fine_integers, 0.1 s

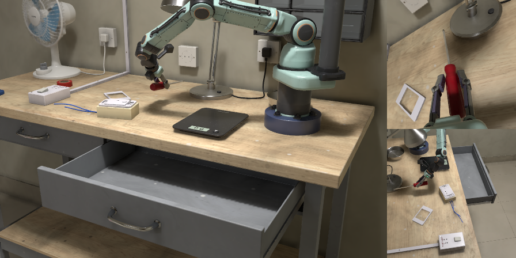R 330 -344 230, -40 -60 -70, -68 70 -21, 27. Camera 658 1141 617, -27 -90 -35, -96 29 0
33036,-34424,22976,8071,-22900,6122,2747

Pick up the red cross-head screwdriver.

35105,-31705,26776,7202,-26318,9930,0
